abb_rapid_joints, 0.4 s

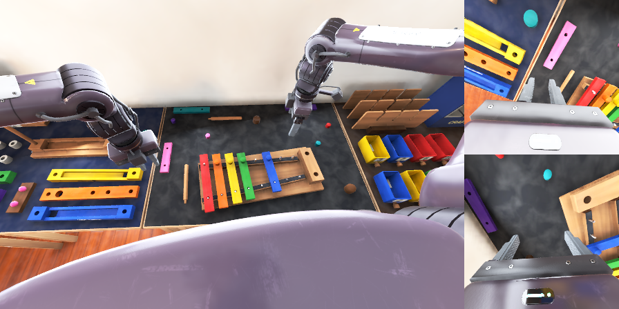R joints 106 52 -120 94 -72 9 60, 502 -307 849, 0 1 -100, -94 34 0, 95. L joints 112 45 -121 118 -70 6 -7, 415 189 862, 0 0 -100, 23 -97 0, 30. Torso joints 670. Base. Camera 121 -13 1363, 49 -9 -87, -19 -98 0
T_ROB_R: MoveAbsJ [106.3,52.2,-119.9,93.9,-72.2,8.9,60.4], vmax, fine, tool0;
T_ROB_R: g_MoveTo 95.1;
T_ROB_L: MoveAbsJ [111.6,45.3,-120.8,118.0,-69.8,6.1,-6.6], vmax, fine, tool0;
T_ROB_L: g_MoveTo 29.6;
Set_torso [669.7];
Set_base [0.0,0.0,0.0];

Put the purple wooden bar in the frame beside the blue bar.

T_ROB_R: MoveAbsJ [98.8,41.9,-124.5,61.6,-67.2,19.2,33.6], vmax, fine, tool0;
T_ROB_L: MoveAbsJ [111.6,45.3,-120.8,118.1,-69.8,6.1,-6.6], vmax, fine, tool0;
Set_base [-0.1,0.2,0.0];
